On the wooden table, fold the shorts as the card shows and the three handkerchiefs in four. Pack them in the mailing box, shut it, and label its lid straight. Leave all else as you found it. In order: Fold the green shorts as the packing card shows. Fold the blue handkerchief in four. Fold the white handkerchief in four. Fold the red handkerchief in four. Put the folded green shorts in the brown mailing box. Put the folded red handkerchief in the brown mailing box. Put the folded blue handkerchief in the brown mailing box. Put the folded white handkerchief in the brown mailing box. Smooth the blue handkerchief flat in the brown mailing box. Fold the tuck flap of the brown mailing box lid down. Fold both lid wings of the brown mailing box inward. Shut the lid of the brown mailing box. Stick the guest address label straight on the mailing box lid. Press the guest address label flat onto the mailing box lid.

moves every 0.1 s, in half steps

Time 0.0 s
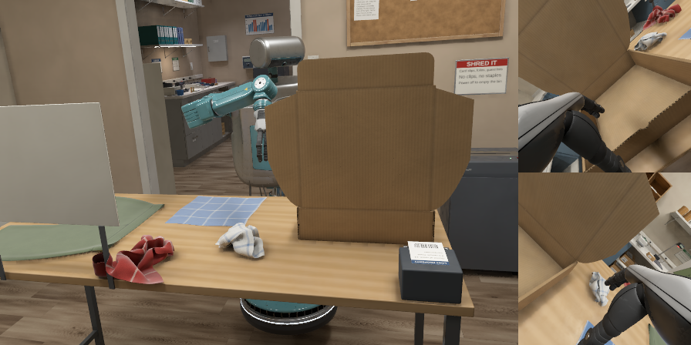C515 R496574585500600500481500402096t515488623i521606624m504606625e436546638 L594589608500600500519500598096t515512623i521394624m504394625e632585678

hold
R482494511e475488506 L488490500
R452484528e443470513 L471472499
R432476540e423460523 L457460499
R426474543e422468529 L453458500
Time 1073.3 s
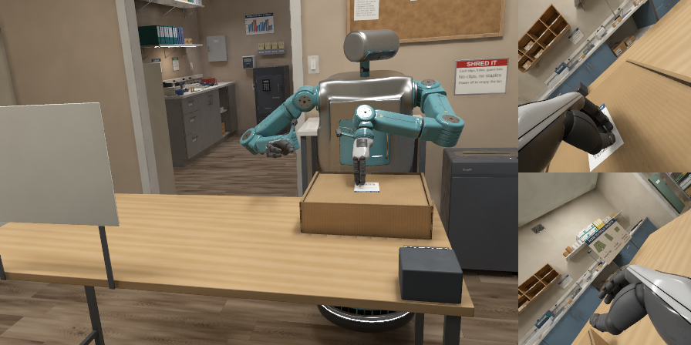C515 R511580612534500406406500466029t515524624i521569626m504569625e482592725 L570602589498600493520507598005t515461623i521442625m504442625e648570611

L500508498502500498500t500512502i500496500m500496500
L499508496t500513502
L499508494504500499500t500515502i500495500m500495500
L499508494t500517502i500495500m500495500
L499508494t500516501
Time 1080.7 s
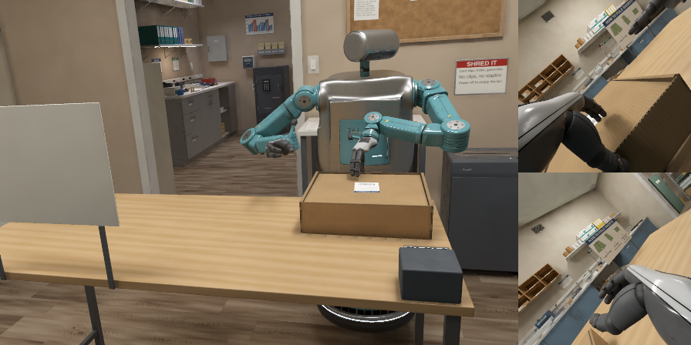C515 R511579612534500406406500466029t515524624i521569626m504569625e482592725 L574604614484594470543534584082t516503624i521406625m504406626e656576612

L495500481
L495502481t499498500
L497500482
L497500482t499497500
L495500481
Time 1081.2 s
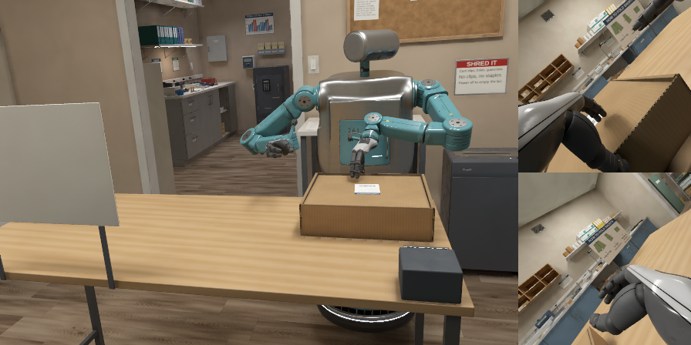C515 R511579612534500406406500466029t515524624i521569626m504569625e482592725 L573604609484594470543534584082t516503624i521406625m504406626e657574612

L495500481t499496500
L495500483
L495500483t499496500
L495500483
L495500483
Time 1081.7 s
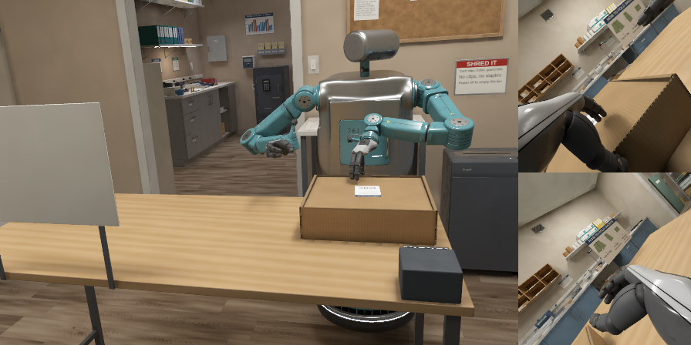C515 R511580612534500406406500466029t515524624i521569626m504569625e482592725 L572604605484594470543534584080t515501624i521406625m504406626e658573611

hold
L499498496t498497501
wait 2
Lt499498500
Lt499498500
hold
R498498500t500497500i500503500m500503500 L500500502
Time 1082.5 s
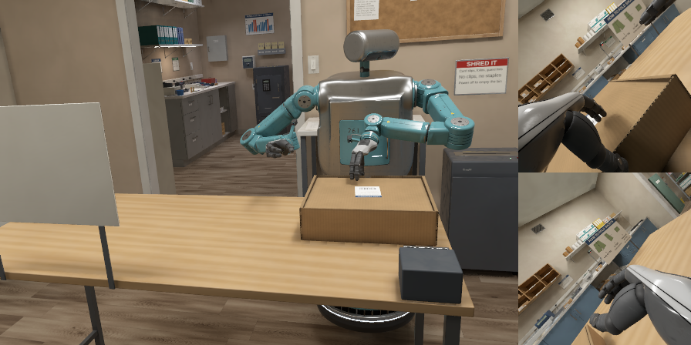C515 R511580612534500406406500466029t515524624i521569626m504569625e482592725 L572604604484594469543534584080t515500624i521406625m504406626e658573611

R494496501e501500506 L502498510
R490494502t500495500i500505500m500505500e504502510 L505496515
R488494502e504502512 L505496517t500501500
R486494502t500496500i500504500m500504500e502500510 L502486514
R486492502t500496500i500504500m500504500e502498510 L501468508t501502500e490478491
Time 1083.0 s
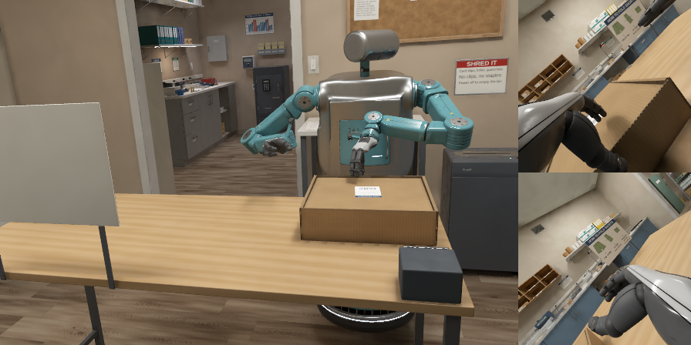C515 R508578613534500406406500466041t515519624i521575626m504575625e483592727 L573602607484594469543534584079t514500625i521406625m504406626e657573611

R487488504t500496500i500504500m500504500e500496510 L500454502
R485486505t500494500i500505500m500505500e500496510 L500450502
R484488503t500496500e500496510 L500452502
R484488503t500494500i500506500m500506500e501496508 L500452500
R484488503t500497500i500503500m500503500e499496508 L512450496500498498500
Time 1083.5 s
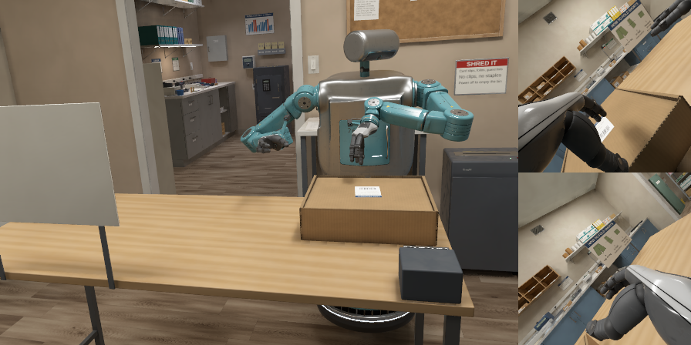C515 R504575614534500406406500466055t515512624i521582626m504582625e482591730 L573589607484594469543534584080t515501625i521406625m504406626e655566609

R485488505t501495500i500505500m500505500e499496508 L531450489502496498500
R484484503e499496508 L544448483504496499500
R486484502t500495500i500504500m500504500e499496506 L549448480504496499500
R486484502t500496500i500504500m500504500e499496506 L550448482504496497500
R484484503t500496500e499496506 L548450482504496497500e544454499
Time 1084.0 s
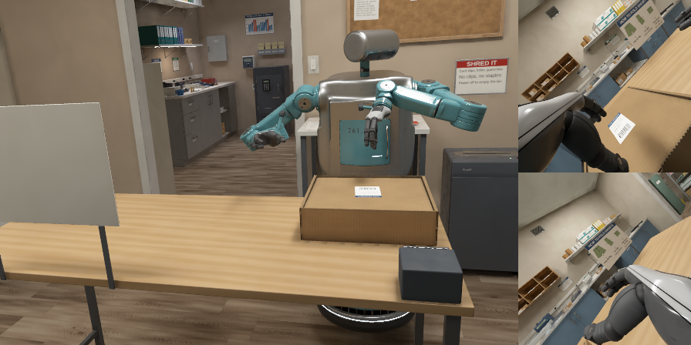C515 R500571614535500406406500465066t515506624i521588626m504588625e482590732 L585575603487595472540531586080t515501625i521406625m504406626e664558608

R485484505t500496500i500504500m500504500e499496506 L547448480504494497500e549444500
R485486505e499496506 L549448480504494497500e554438505
R484484503t500496500i500504500m500504500e499496506 L550448482504496497500e554442509
R484484503e501498504 L550448482504496499500e551456512
R484486503t500497500i500503500m501503500e501498504 L547448480504494499500
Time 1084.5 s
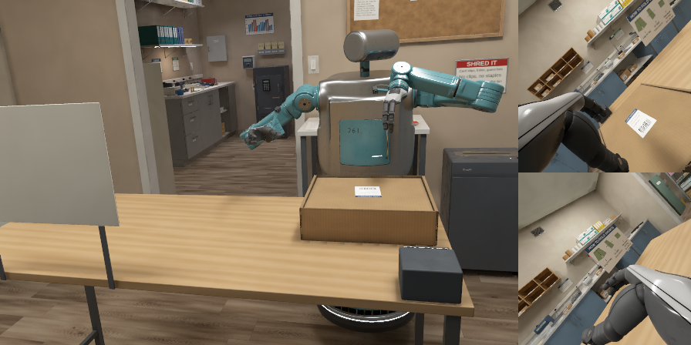C515 R496567615535500406406500465076t515501624i521593626m504592625e482588733 L598561598489596474537528589080t515501625i521406625m504406626e678544609

R484486503t500498500e501498504 L549448480504494497500
R488488502e498498502 L538460486
Rm500501500 L519480493
R498498500
hold
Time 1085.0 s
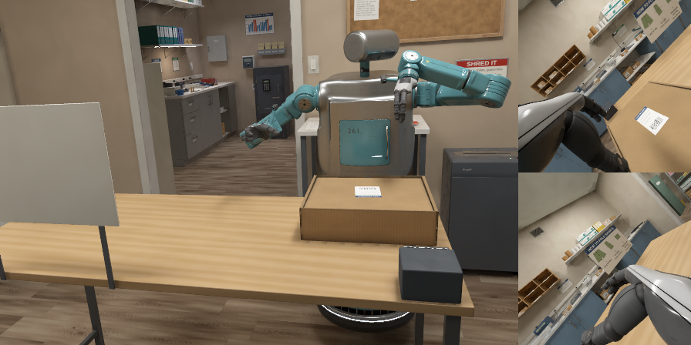C515 R494565615534500406406500466079t515499624i521594626m504594625e482588734 L604554596491596475535526590080t515501625i521406625m504406626e684540612

hold
hold
hold
hold
hold
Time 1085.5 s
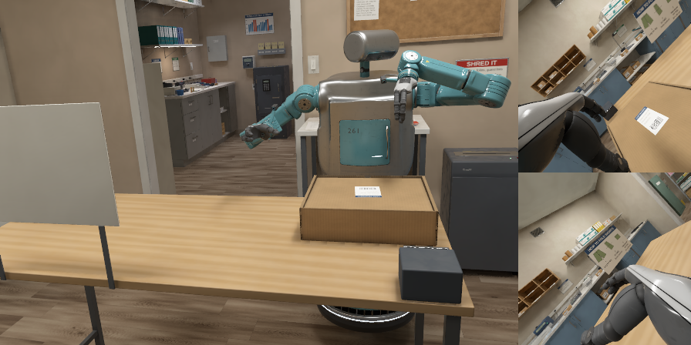C515 R494565616534500406406500466079t515499624i521594626m504594625e482588734 L604554596491596475535526590080t515501625i521406625m504406626e684540612

hold
hold
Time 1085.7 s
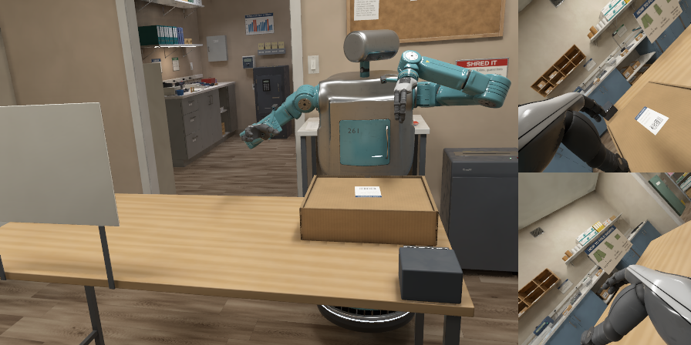C515 R494565616534500406406500466079t515499624i521594626m504594625e482588734 L604554596491596475535526590080t515501625i521406625m504406626e684540612

hold
hold
hold
hold
hold
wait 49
done
